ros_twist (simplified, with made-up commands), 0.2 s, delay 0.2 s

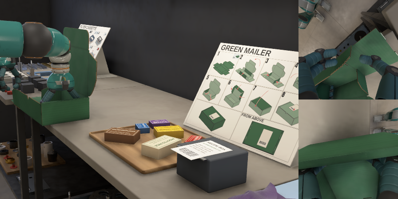R 522 -29 18, 0 0 -100, -99 12 0, 73, tips 0 -44 145, 12 46 146, -12 46 146. L 433 268 58, 8 -20 -98, 77 64 -7, 44, tips 0 31 130, 12 -30 131, -12 -30 131. Base. Camera 46 -1297 385, 53 81 -23, 84 -54 1

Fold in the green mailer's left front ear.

right_twist: {linear: {x: 0.000, y: 0.000, z: 0.000}, angular: {x: 0.00, y: 0.00, z: 0.00}}
right_gripper: {position: 0.074}
right_thumb: {thumb_x: 0.000, thumb_y: 0.000, thumb_z: 0.000}
right_index: {index_x: 0.000, index_y: 0.000, index_z: 0.000}
right_middle: {middle_x: 0.000, middle_y: 0.000, middle_z: 0.000}
left_twist: {linear: {x: 0.153, y: 0.010, z: -0.019}, angular: {x: -0.29, y: 0.12, z: 0.26}}
left_gripper: {position: 0.044}
left_thumb: {thumb_x: 0.000, thumb_y: 0.000, thumb_z: 0.000}
left_index: {index_x: 0.000, index_y: 0.000, index_z: 0.000}
left_middle: {middle_x: 0.000, middle_y: 0.000, middle_z: 0.000}
cmd_vel: {linear: {x: 0.000, y: 0.000}, angular: {z: 0.00}}
